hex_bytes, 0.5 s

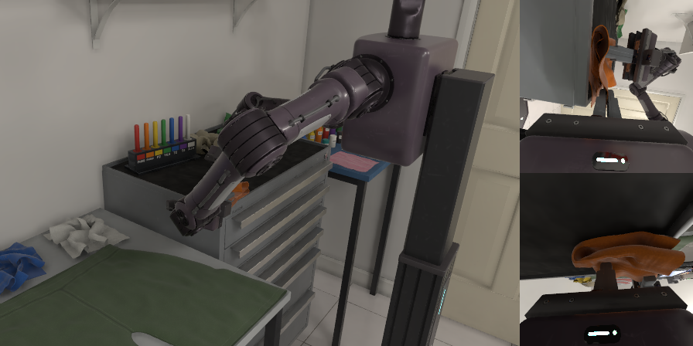R -97 565 1199, -37 74 -57, 84 0 -54, 0. L -45 553 1135, 39 16 91, 7 -99 14, 3. Base. Camera 1545, 3 39 92, 100 -7 0

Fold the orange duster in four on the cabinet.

80B8B5801800800800FFF74F8067E77FD7C97FFFFF800800800
